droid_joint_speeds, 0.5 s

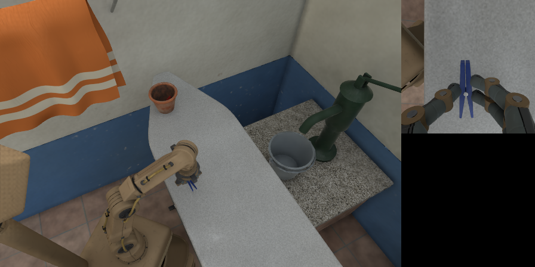R joints 43 9 63 -38 131 -51, 283 -157 958, 16 7 -98, 80 -59 9, 8, tips 0 -14 122, 10 8 123, -10 9 123. Torso joints 225. Camera -82 -350 1791, 54 21 -82, 33 -94 -3

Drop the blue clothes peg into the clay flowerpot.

[-0.44, -0.02, -0.37, 0.52, -0.31, 1.34, 1.00, 0.000, 0.000, 0.000, 0.000, 0.000, 0.000, 0.000, 0.000, 0.000, 0.000]
